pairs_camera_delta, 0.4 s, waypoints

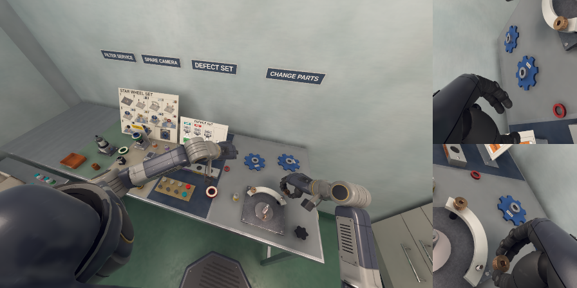R 304 205 618, -1 67 74, -41 -68 61, 17, tips 15 31 124, 23 63 125, 6 63 125, -10 43 56, -22 42 51. L 38 56 662, -8 15 99, -99 10 -9, 35, tips 15 -22 125, 24 -72 125, 7 -72 125, -10 -40 66, -21 -39 60. Base. Camera 1575, 0 -68 -73

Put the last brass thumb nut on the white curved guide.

R: position x=+0 y=+8 z=+9 rotation rx=+0.1 ry=+0.2 rz=-0.2 grip=-15 thumb thumb_x=+1 thumb_y=+12 thumb_z=-4 index index_x=-1 index_y=-6 index_z=-2 middle middle_x=+0 middle_y=-6 middle_z=-2 ring ring_x=+0 ring_y=+0 ring_z=+0 little little_x=+1 little_y=-1 little_z=+1 | L: position x=-1 y=+0 z=+0 thumb thumb_x=+0 thumb_y=+0 thumb_z=+0 middle middle_x=+0 middle_y=+0 middle_z=+0 ring ring_x=+0 ring_y=+1 ring_z=-1 little little_x=+0 little_y=+0 little_z=+0 | base forward=+0 left=+0 turn_left=+0.0
